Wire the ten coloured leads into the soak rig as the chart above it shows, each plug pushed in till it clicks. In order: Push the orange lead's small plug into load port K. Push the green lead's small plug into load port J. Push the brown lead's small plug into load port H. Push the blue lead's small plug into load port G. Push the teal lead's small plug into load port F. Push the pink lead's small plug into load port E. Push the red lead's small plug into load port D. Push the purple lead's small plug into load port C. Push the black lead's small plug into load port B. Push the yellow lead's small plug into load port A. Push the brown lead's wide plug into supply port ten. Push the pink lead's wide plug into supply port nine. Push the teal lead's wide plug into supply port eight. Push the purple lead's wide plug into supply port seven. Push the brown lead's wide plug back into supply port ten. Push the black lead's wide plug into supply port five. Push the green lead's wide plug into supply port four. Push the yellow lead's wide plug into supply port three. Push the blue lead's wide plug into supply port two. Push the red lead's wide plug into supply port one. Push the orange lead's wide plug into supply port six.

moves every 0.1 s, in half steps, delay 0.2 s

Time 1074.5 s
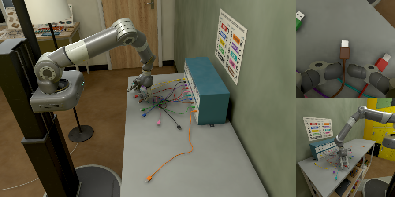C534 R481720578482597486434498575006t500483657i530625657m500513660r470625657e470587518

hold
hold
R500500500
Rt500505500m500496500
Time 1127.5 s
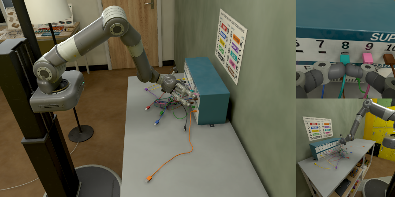C534 R552685540589546499501496400000t500488659i530610668m500508661r470610668e464568498

R516500499
R518500500
R520500500
R522500499
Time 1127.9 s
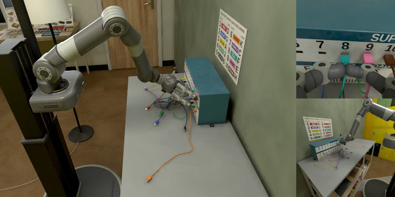C534 R553685540589546499501497400000t500488658i530610668m500508661r470610668e464568498

R524500499
R526502498
hold
R518502498
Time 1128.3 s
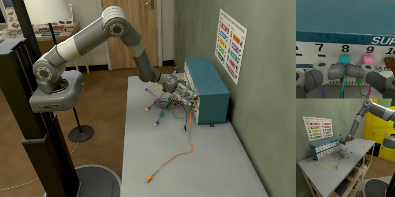C534 R554685540589546499501497400000t500488658i530610668m500508660r470610668e464569498

hold
hold
R514502499
R508502498i500500499m500494498r500501500
R504502499t500501500i500504497m500498499r500504497
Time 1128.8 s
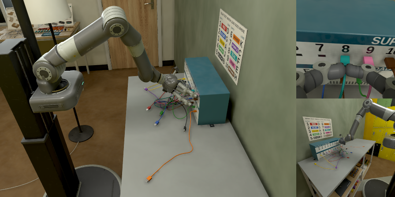C534 R554685540589546499501497400000t500488658i530610668m500508660r470610668e464569498

R500502500t500497500i500510492m500504500r500510493
R498502500t500494500i500513490m500508500r500513490
R492502500500500502500t500493500i500511492m500508500
R477500499500502510500t500494500m500507500
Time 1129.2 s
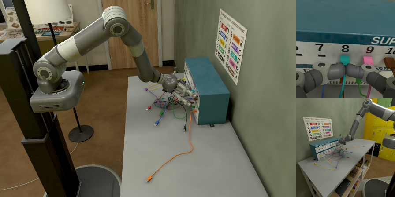C534 R554685540589545499501496400000t500487658i530616663m500510660r470618663e464569498

R465496497501502522500t500497500m500506500r500502498
R459494499500500531500t500499500
R461492498499500535500m500501500
R465490499498502539500m500499500r500502498e455444512
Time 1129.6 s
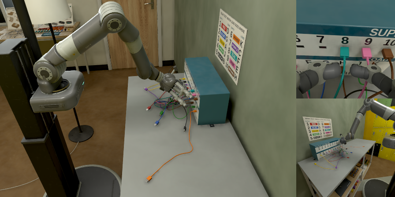C534 R548685539583555499500497400013t500481658i530624658m500518660r470624658e461564498

R471484500498500539500e455448520
R480474500500498531500e455452530
R488466501501496522500r500503497e457458530
R490464500498496519500e465468516
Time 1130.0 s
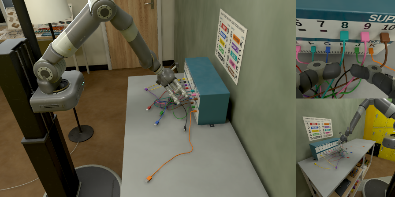C534 R541682539566575498501496400013t500480658i530623658m500517660r470623659e452552500

R490466500498496519500e476478493
R485466507500488518500e487486458
R479464517499476516500e493492432
R474474524499470515500
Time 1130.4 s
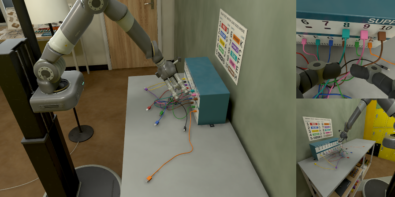C534 R538675539555584500505496400013t500480658i530623658m500517660r470622659e444545503

R472494531499466513500
R472512539498462509500
R474520540499462506500
R474524538499464506500
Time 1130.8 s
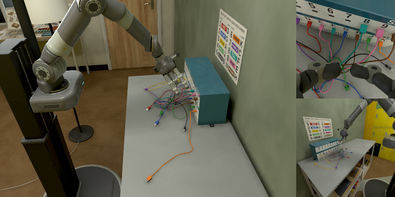C534 R532671546545589510529496404013t500481658i530623658m500517660r470622659e444544491

R474524538499464504500
R474524538499462504500
R474524538499462504500
R475524538499464504500
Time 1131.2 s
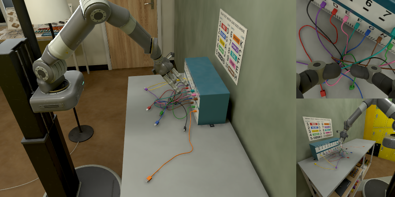C534 R525677555537590521555496417013t500481658i530623658m500517660r470622659e448550485

R475524538499464504500
R475522538498464502500
R477522536498464502500
R475522538497464503500i500502498
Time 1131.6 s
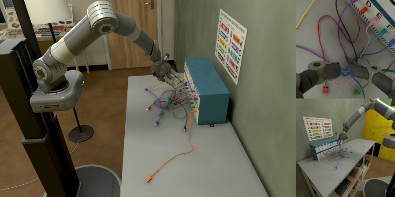C534 R520682564527592529577497436013t500481658i530623658m500517660r470622659e455559478

R475522538497464503500
R475522538497462503500
R477522538497464503500
R475524538497464503500
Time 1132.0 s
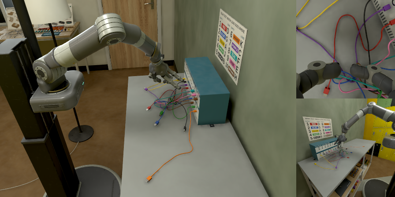C534 R514687572517593532592497461013t500481658i530623659m500517660r470622659e462570476

R475524538496464501500
R476522540498464500500
R474522540496464501500
R476524540496464501500
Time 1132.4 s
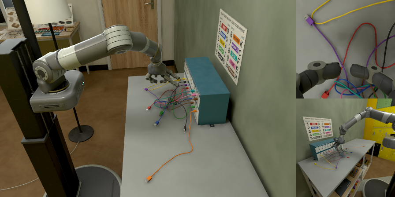C534 R508692581506594533599497488013t500481658i530623659m500517660r470622659e468581477

R474524540496464501500
R474524540496464499500
R474524542496464499500
R472530543496464499500
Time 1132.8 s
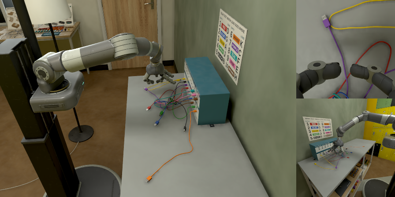C534 R503697590497595530599498517013t500481658i530623659m500517660r470622659e472591483

R474538540498464498500
R477546534498466498500
R482554529498470498500
R488554519498476498500
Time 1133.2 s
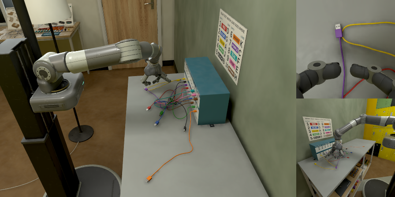C534 R497705599489596526590498544013t500481658i530623659m500517660r470622659e476600493

R494548510498484498500
R498532502500492498500
R500512500
hold
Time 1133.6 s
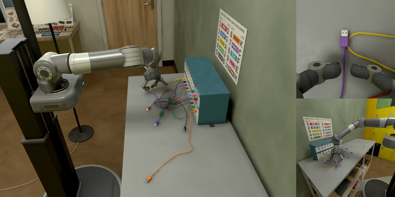C534 R494716603486597522581499558013t500481658i530623659m500517660r470622659e477610500

R500498500500500500500
hold
Rt500501500i500502498r500502498
R494504510498498498500m500499500
R485512524495498495500t500503499i500500499m500496498r500501499
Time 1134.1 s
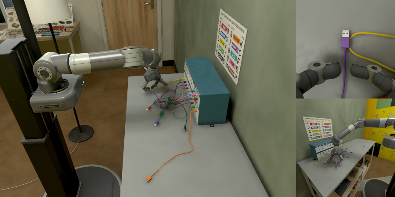C534 R494717603486597522581498559013t500481658i530623659m500517660r470622659e477612500

R483518526495498495500t500501500i500502498m500499500r500503497
R489520515t500503499i500501499m500496499r500502499
R495518503t500499500i500505496m500501501r500504497
R498514500500500500500t500502499i500504497m500497499r500502498
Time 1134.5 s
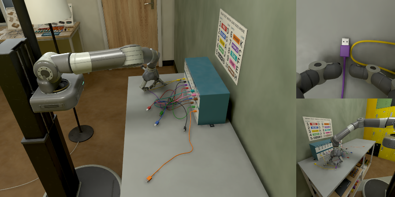C534 R492719606488598519580498560009t500482657i530620661m500515659r470621660e477612506

R498508502t500499501i500504496m500501501r500502498
Rt500502499i500501499m500497499r500499500
Rt500504498i500497502m500494497r500496503
Rt500501500i500503497m500499500r500501499
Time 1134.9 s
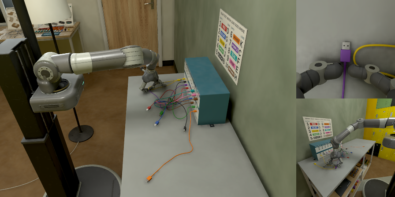C534 R491722607489598519580498560007t500483657i530622659m500514659r470624658e477613507

Rt500502500i500502498m500498500r500500501
Rt500503502i500507494m500498503r500503497
Rt500504501
Rt500504501m500497501
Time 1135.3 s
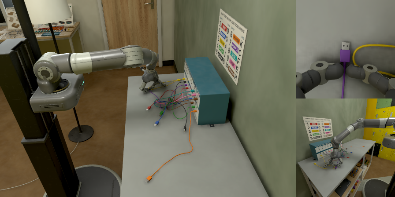C534 R491722607489598519580497560003t500485657i530619662m500511658r470623659e477613507

R495500497t500505500m500495500
R490498492t500505500m500494500
R487498488t500501499m500498499
R488500490t500504497i500499501m500493496r500497503
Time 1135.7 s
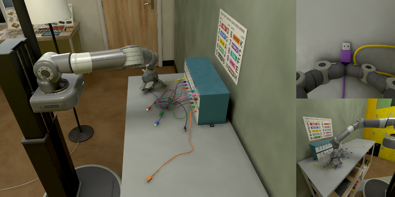C534 R491722607489598519580498560000t500488659i530624657m500509661r470625656e477613507

R490504494502500502500t500503497m500495496
R497504497505500505500t500500498i500499500m500499497r500499501
R500504498505500505500t500496499i500500499m500504498
R502506500t500495499i500502498m500505499r500499500
